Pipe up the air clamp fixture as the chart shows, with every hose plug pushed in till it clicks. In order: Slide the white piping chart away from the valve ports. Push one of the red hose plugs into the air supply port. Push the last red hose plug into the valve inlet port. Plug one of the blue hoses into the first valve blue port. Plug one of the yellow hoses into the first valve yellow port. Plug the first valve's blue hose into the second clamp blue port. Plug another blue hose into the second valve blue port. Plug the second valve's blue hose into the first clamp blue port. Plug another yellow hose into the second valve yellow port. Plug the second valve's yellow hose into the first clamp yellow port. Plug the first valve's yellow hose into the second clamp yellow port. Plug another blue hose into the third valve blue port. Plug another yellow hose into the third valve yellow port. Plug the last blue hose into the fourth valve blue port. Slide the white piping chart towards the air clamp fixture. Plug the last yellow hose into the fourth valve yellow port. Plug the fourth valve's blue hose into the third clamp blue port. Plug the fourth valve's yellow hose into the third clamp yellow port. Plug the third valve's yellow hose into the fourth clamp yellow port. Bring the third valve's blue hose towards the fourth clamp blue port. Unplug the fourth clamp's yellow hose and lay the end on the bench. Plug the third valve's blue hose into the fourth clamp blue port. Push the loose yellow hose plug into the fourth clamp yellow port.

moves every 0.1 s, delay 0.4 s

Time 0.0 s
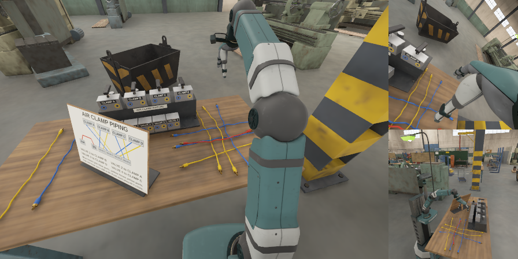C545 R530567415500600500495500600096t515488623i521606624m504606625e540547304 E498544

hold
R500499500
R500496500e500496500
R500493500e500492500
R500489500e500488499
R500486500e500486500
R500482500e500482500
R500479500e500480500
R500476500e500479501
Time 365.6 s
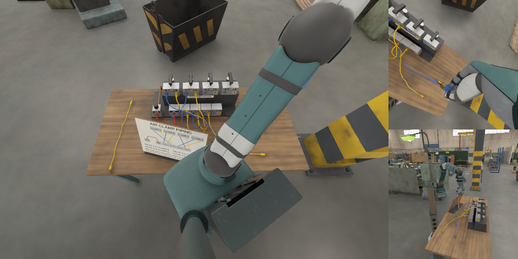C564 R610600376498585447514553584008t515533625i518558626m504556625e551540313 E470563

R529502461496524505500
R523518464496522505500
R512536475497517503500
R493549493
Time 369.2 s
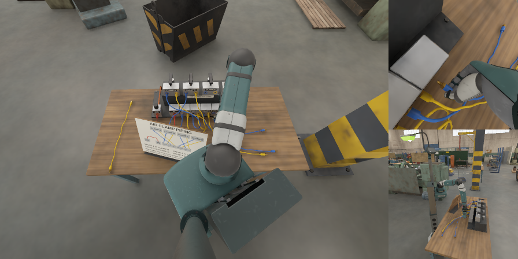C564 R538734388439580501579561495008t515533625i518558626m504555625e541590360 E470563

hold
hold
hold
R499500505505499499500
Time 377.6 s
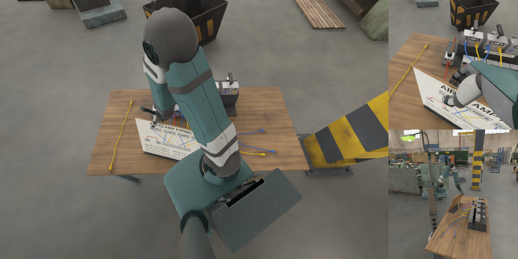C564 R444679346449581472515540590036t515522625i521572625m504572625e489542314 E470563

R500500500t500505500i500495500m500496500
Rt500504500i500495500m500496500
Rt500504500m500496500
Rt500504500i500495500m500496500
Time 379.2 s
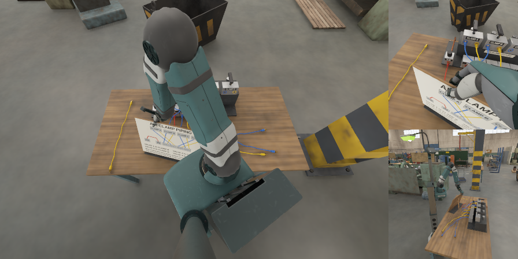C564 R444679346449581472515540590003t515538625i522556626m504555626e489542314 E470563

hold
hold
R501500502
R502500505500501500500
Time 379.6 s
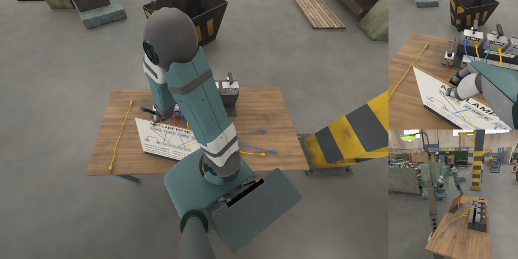C564 R444679347449581472515540590000t515540624i520554626m504555625e489542314 E470563

R502500508500502500500
R503500511500503500500
R503500513500503500500
R504500515500504500500
R505500516500504500500
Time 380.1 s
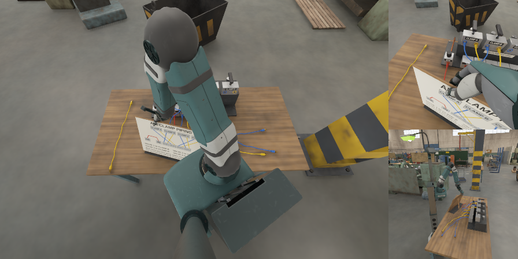C564 R445679348448581473517540590000t515540624i521554626m504554625e490542315 E470563

R505500517500504500500
R505500516500504501500
R504500515500504501500
R504500513500503500500
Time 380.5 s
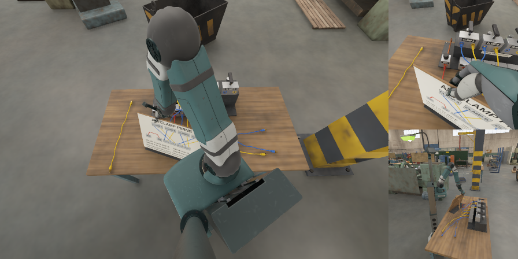C564 R446679355447581476522540589000t515540624i521554626m504554624e491543317 E470563

R503500511500503500500
R502500507
R501500505500501500500
R501500503
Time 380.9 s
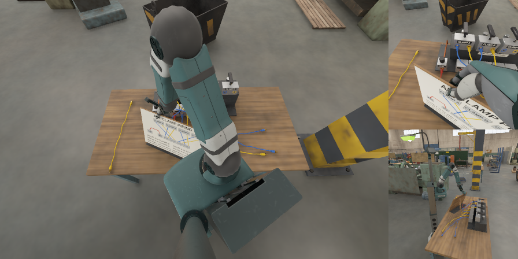C564 R448679361445581479527541587000t515540624i521554626m504554624e492544319 E470563

hold
hold
hold
Rt501515494i499490496m500497498
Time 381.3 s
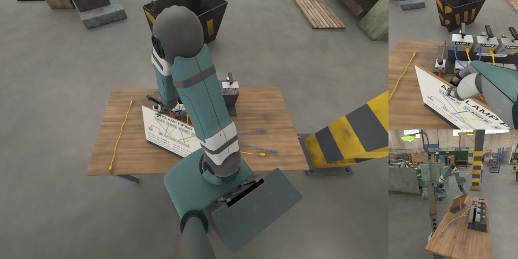C564 R448679362445581480528541587000t515540624i521554626m504554624e492544320 E470563

Rt499500500i500499500m500499500
Rt500498500i500502500m500502500
Rt500497500i500505500m500505500
Rt501492499i500512500m500511500
Rt501488499i500512500m500511501
hold
Rt500495500m500504501
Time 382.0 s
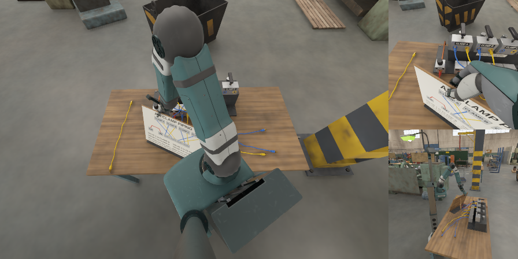C564 R448679363445581480528541587004t515536625i521555626m504554624e492544320 E470563

hold
Rt500501500
R502495501500501500500
R506486504500502500500
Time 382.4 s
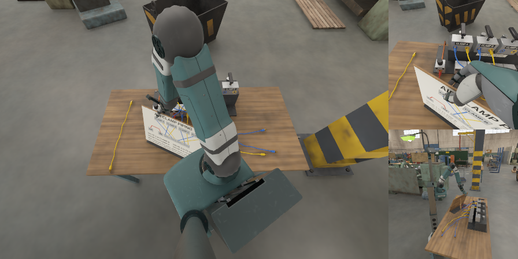C564 R448679363445581480528541587027t515525624i521567626m504566625e492544320 E470563

R510476506500503500500
R512469508500504500500
R512470508500504500500
R510476506500503500500
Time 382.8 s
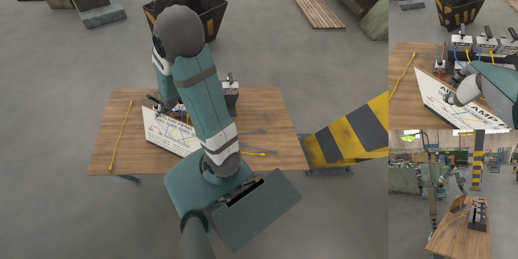C564 R450676363444581481529541587027t515526624i521568626m504567625e494543318 E470563

R506485504
hold
hold
R500500501
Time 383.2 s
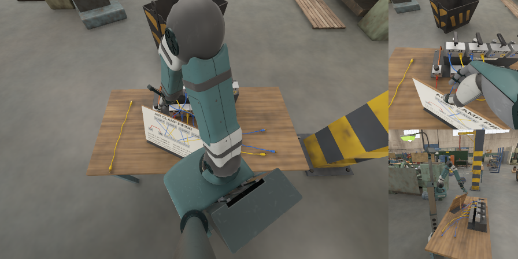C564 R454664366443581484533541585027t515526624i521568626m504567625e502536311 E470563

hold
R496499498501498500500m501502500
R489497493502493499500
R478495487503486497500
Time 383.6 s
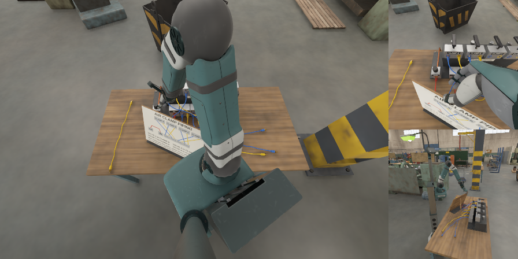C564 R454663367443581484534541585027t515526624i521568626m504567625e503536310 E470563

R466495481505479496500t500499500
R457499474507474496500
R450505469508470496500
R447513467508469496500
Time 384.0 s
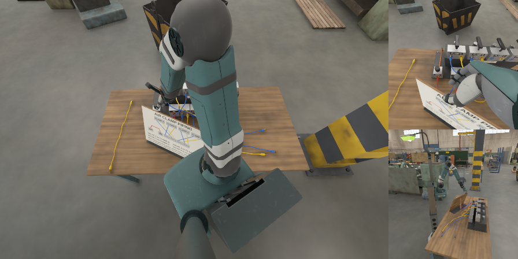C564 R450662364447582480526538589027t515526624i521568626m504569625e502535308 E470563

R447521466508470496500
R449527466508472497500
R450530466508474498500
R452532466507475498500
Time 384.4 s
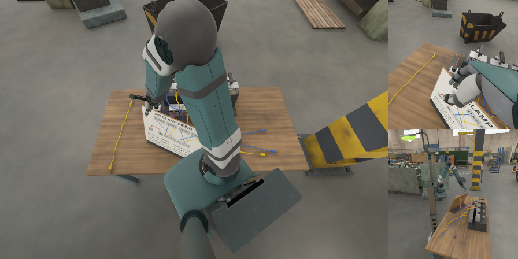C564 R430665351465589470485526595028t515525624i521568626m505569625e494538307 E470563

R453534467507476498500
R454536467508477499500
R455537468508478499500
R455537468508479499500
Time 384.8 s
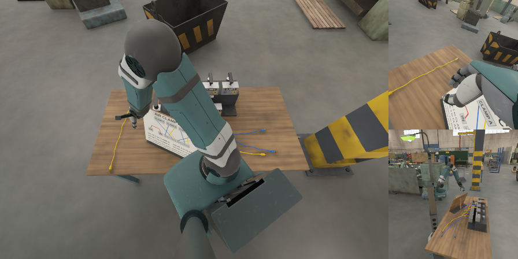C564 R413676339478593469455518587028t515525624i521568626m505569625e477546308 E470563

R456538469507479500500
R457538469508480500500
R457539469508480500500
R457539469508481500500
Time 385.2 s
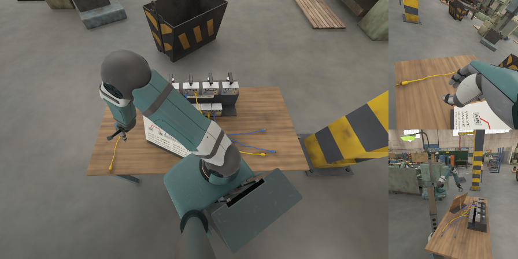C564 R395691327490596475429511570028t515525624i521568626m505569625e461560306 E470563

R458539469508481501500
R460539470508482501500
R463539472507484501500
R471539478505488501500
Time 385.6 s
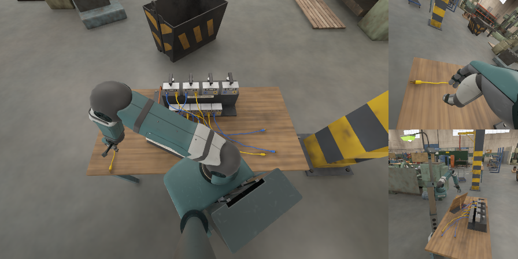C564 R378707315497599484412505547028t515525624i521568626m505569625e448577301 E470563

R482538486503493501500
R492533493502496501500
R497526498
R499516500
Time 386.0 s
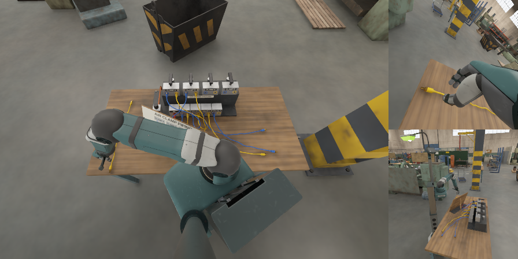C564 R363723304500600493404502526028t515525624i521568626m505569625e440597295 E470563

hold
hold
hold
R501507498t500501500m500499500
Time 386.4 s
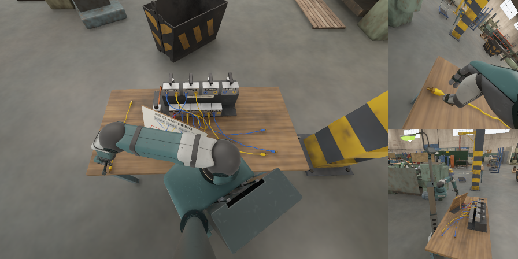C564 R361734302500600495403501523028t515525624i521568626m505569625e438608294 E470563

R501514496
R501520496
R500521497500499500500
R500519498
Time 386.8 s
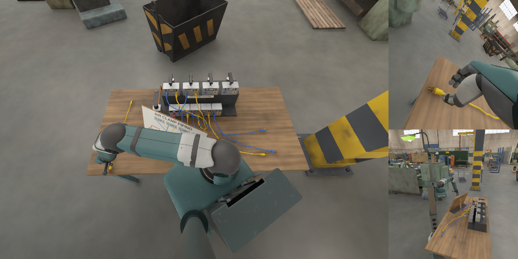C564 R361735302499600495403500523028t515525624i521568626m505569625e438610294 E470563

R500514499
R501508499
R501503500
hold
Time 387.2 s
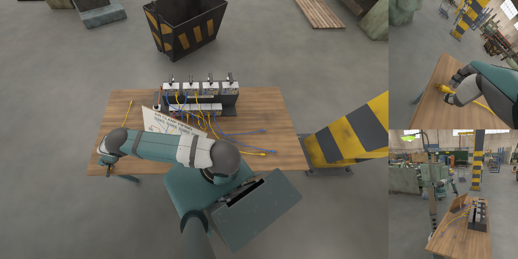C564 R361744301500600495402501522027t516526624i521568626m505568625e438618293 E470563

hold
Rt500504500i501494499m499496500
hold
Rt500504500i500494500
Rt499505500i500496500m500496500
Ri500496500m500496500
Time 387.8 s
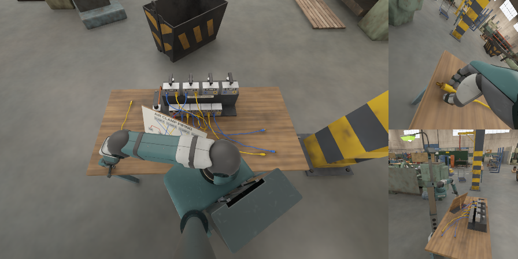C564 R361745301499600495402500522027t516526624i521568626m505567625e438619293 E470563

Rt500505500i500495500m500496501
Rt500506499i500496500m500496500
Rt500507499i500495500m500496500
Rt500502500i500501500m500495500
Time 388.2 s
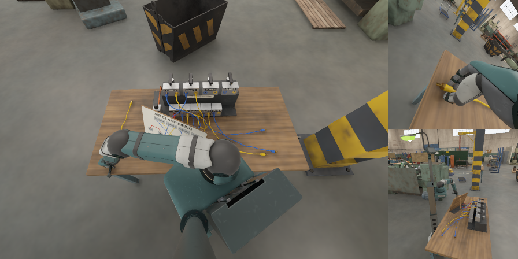C564 R361745301499600495402501522017t515529625i521560625m504562625e438619293 E470563

Rt500510497i499494498m500498499
Rt501520494i499488496m501495498
Rt502527490i499483493m501493496
R501498500
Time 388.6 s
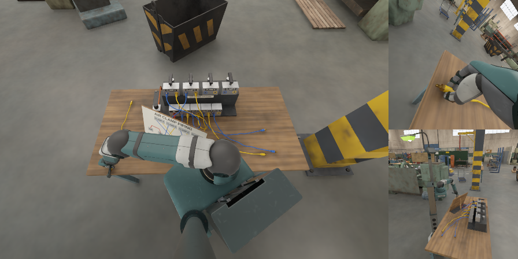C564 R361745301499600495402500522012t515530625i522557626m504558625e438619293 E470563

R501490500
R500477501
R500464504500501500500
R500454508
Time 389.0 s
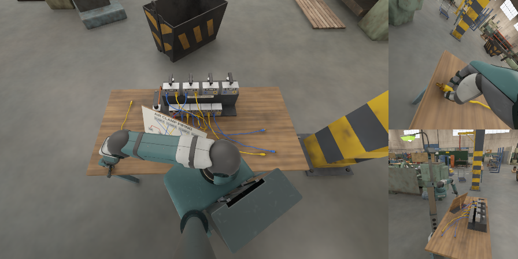C564 R361745301499600495402500522009t515533624i522557626m504557625e438619293 E470563

R501446512500502501500
R501440515500502501500
R501438518500503500500
R501437520500503500500
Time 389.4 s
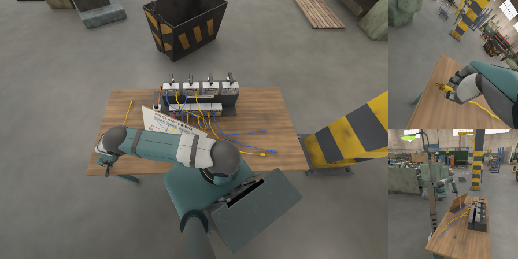C564 R361734302499600495403500523009t515533625i523556625m504557625e439606294 E470563

R502438521501503500500
R502437522501503500500
R501438522500503500500
R501437522500503500500
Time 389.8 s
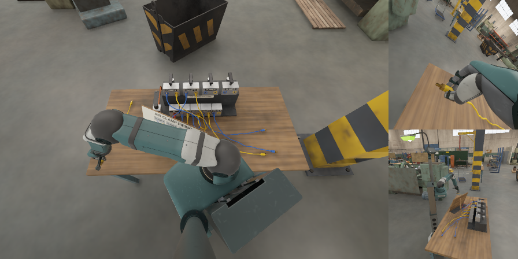C564 R361710308497600495404499526009t515533624i523556625m504557625e444584296 E470563

R501438520501503501500
R501437520501503501500
R502437520501503500500
R501437519500503500500
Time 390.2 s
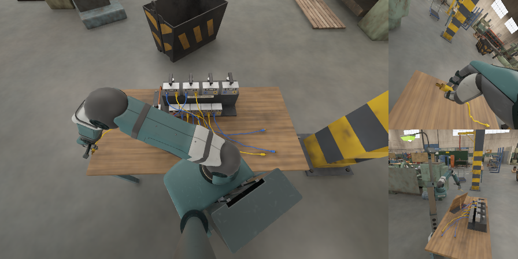C564 R361684317496600496405498531009t515533624i523556625m504557625e453567298 E470563

R501437519501503501500
R501437518501502501500
R502437518501502501500
R502437518501503501500
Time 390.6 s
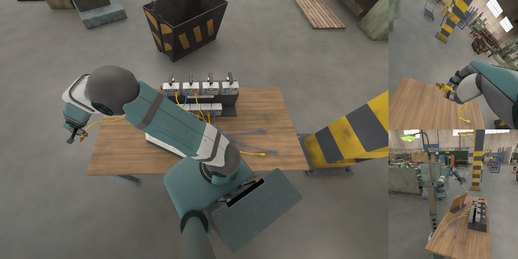C564 R362657325495600497406496535009t515533624i523556625m504557625e463554298 E470563

R501437517501503502500
R501437515501502502500
R502437513502502503500
R503435511502502505500
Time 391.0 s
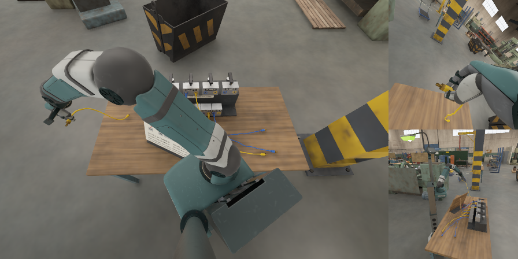C564 R362631332493600499408494538009t515533624i523556625m504557625e472547298 E470563

R504435508503501507500
R504435506504501508500
R504435505504500509500
R504436503505500510500
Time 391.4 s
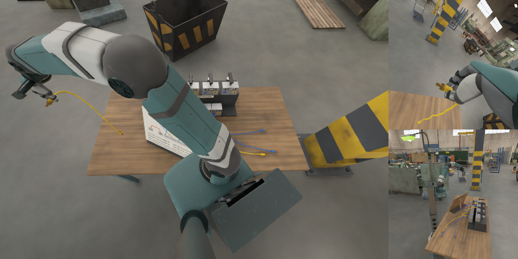C564 R362605338488599500409489541009t515533624i523556625m504557625e479542297 E470563

R504436501505500511500
R504437500505500512500
R504437499505500512500
R504442499505500511500
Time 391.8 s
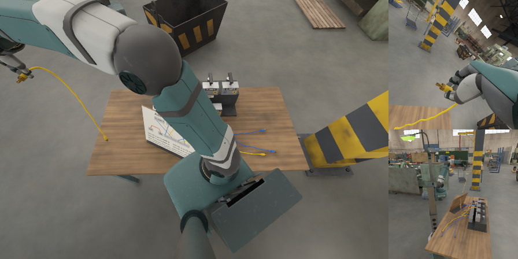C564 R363577340476597506412476541009t515533624i523556625m504557625e485538295 E470563

R504448500504500509500
R503456500504500508500
R502464500503500507500
R501471500503500506500
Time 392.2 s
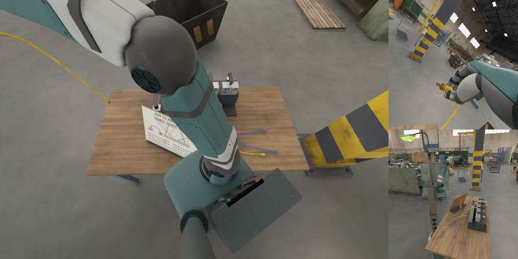C564 R364551340461591512417459539009t515533624i523556625m504557625e490535293 E470563

R501479500502500504500
R501488500501500503500
R501495500
hold
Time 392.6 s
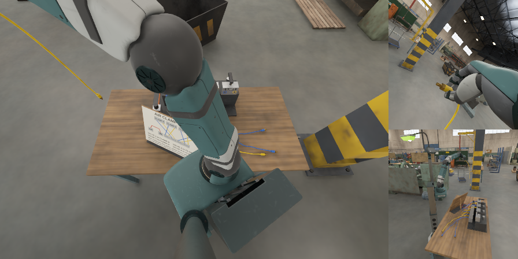C564 R365533340451586517422449536009t515533624i523556625m504557625e491535293 E470563

hold
hold
hold
hold
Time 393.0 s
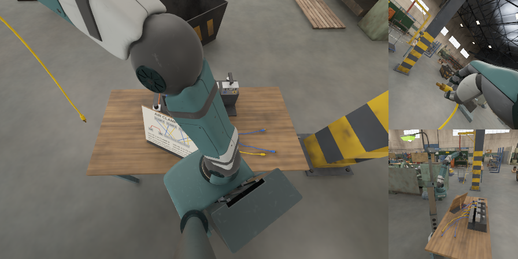C564 R365528340448584518424445536009t515533624i523556625m504557625e491535293 E470563

hold
hold
hold
hold
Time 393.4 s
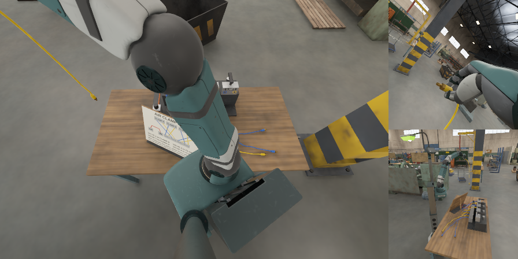C564 R365529340448584518424445536009t515533624i523556625m504557625e491535293 E470563

R510498504500501499500
R522497509501503498500
R539496515501504498500
R551496519501506497500
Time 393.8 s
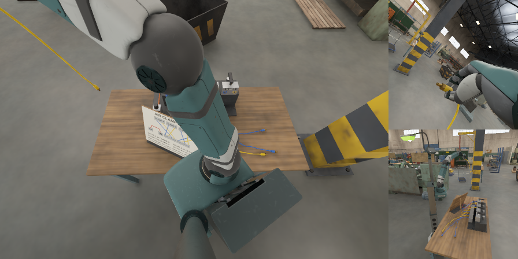C564 R365529340448584518424445536009t515533624i523556625m504557625e491535293 E470563

R559496522500508496500
R562496524500509495500
R563498526500510495500
R564500526500510494500
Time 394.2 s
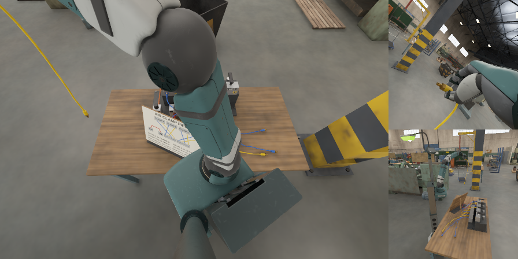C564 R376528345451584521425447539009t515533624i523556625m504557624e502531290 E470563

R565501526500511494500
R565502526499511494500
R565504526499512494500
R565507526499513494500
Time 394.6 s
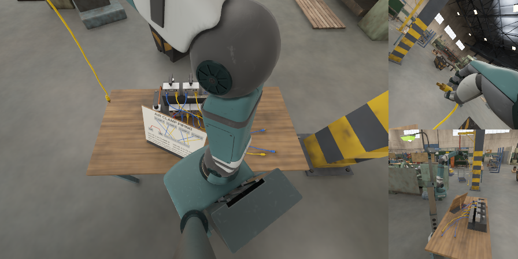C564 R401527355459587526427451548009t515533625i523556625m504557624e516528284 E470563

R565509526498513493500
R565510526498513493500
R565511526497514493500
R566513525496514493500
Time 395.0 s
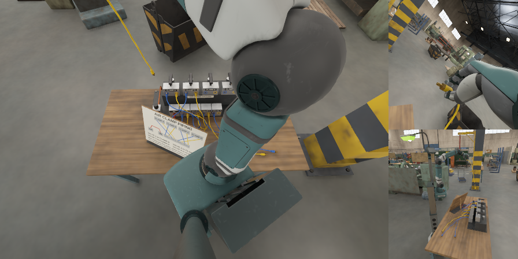C564 R427528365470590531433456560009t515533625i523556625m504557624e526528277 E470563

R566515524496515493500
R566516524495515493500
R566517522495515493500
R567518520494514493500
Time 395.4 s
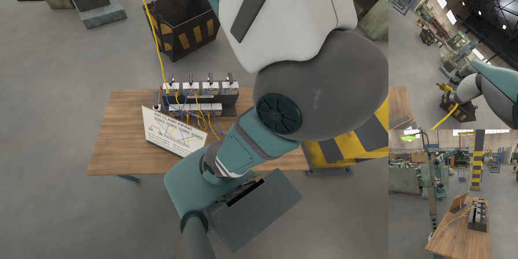C564 R453533375483593532442464573009t515533624i523556625m504557624e528529271 E470563

R568519516493514493500
R569520512492514494500
R569521508492514494500
R569522503492514495500
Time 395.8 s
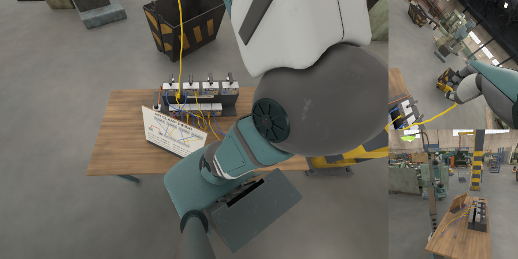C564 R479540383497596527456474586009t515533624i523556625m504557624e527529268 E470563

R570523498491514495500
R569523495490514496500
R569523493489514497500
R569524492489514497500
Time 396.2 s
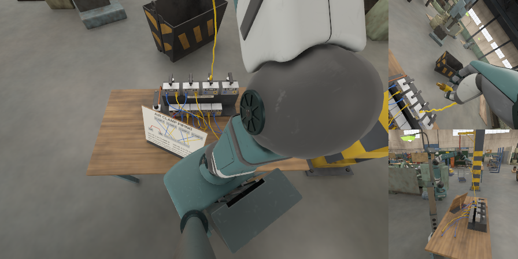C564 R505549387509598516472487595009t515533624i523556625m504557624e524529268 E470563

R570525491489513498500
R570525491489513499500
R570525491489513500500
R571525491489512500500
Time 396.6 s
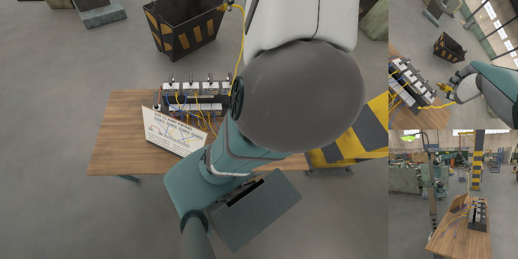C564 R532559384515599499491502600009t515533624i523556625m504557624e521528272 E470563

R571525491489511501500
R571525490490511502500
R570526489490510503500
R570526488490509504500
